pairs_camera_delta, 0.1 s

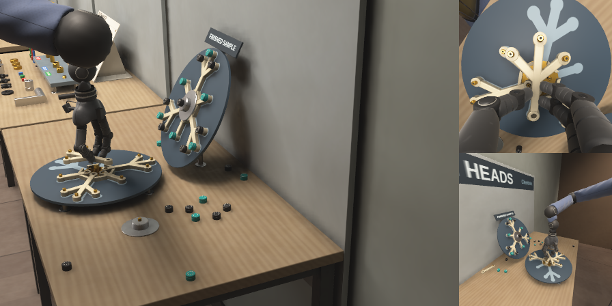R -399 6 1863, 4 91 41, 46 -39 80, 10, tips 0 -16 174, 15 16 176, -15 16 176. Base. Camera 822, -2 -92 -39

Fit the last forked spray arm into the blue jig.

position x=-43 y=-14 z=+35 rotation rx=+0.0 ry=+5.3 rz=+2.3 grip=-10 thumb thumb_x=+0 thumb_y=+21 thumb_z=-10 index index_x=+0 index_y=-18 index_z=-8 middle middle_x=+0 middle_y=-18 middle_z=-7 | base forward=+0 left=+0 turn_left=+0.0
